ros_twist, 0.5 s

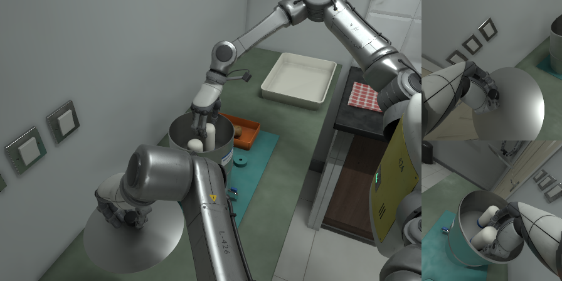R 615 -183 1105, 0 0 -100, 33 95 0, 43, tips 14 21 134, 26 80 135, 7 80 135, -11 46 60. L 636 271 1220, 0 0 -100, -96 30 0, 22, tips 15 -30 134, 26 -68 135, 7 -68 136, -11 -63 131. Base. Camera 371 621 1775, 21 -73 -65, -96 -28 1

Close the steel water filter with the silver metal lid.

right_twist: {linear: {x: 0.000, y: 0.000, z: 0.000}, angular: {x: -0.01, y: 0.00, z: 1.05}}
right_gripper: {position: 0.049}
right_thumb: {thumb_x: 0.000, thumb_y: -0.011, thumb_z: 0.000}
right_index: {index_x: 0.000, index_y: 0.006, index_z: 0.000}
right_middle: {middle_x: 0.000, middle_y: 0.008, middle_z: 0.000}
right_ring: {ring_x: 0.000, ring_y: 0.000, ring_z: 0.000}
left_twist: {linear: {x: -0.001, y: 0.000, z: 0.000}, angular: {x: 0.00, y: 0.00, z: 0.00}}
left_gripper: {position: 0.007}
left_thumb: {thumb_x: 0.000, thumb_y: 0.000, thumb_z: 0.000}
left_index: {index_x: 0.000, index_y: 0.000, index_z: 0.000}
left_middle: {middle_x: 0.000, middle_y: 0.000, middle_z: 0.000}
left_ring: {ring_x: 0.000, ring_y: 0.000, ring_z: 0.000}
cmd_vel: {linear: {x: 0.000, y: 0.000}, angular: {z: 0.000}}
